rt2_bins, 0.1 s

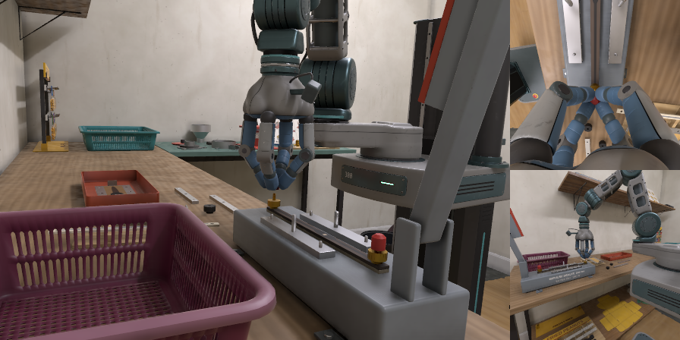R 482 125 117, 0 0 -100, 59 -81 0, 8, tips 0 -13 157, 14 0 157, 0 14 157, -13 0 157. Camera 871 664 230, -54 -83 -15, -84 54 3

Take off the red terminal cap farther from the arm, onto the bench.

0 128 128 128 128 128 128 255 128 128 128 128 128 128 128 128 128 128 128 128
